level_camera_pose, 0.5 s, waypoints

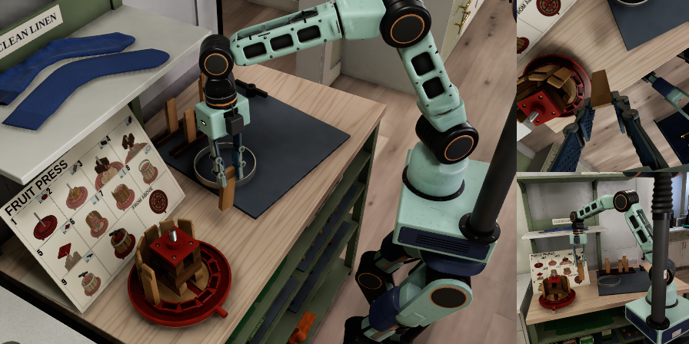R -65 858 915, 5 99 -10, 79 2 62, 31. Base. Camera 1108, 0 68 73, 100 0 0
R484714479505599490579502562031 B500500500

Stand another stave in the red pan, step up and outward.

R477730450520598494531499595000
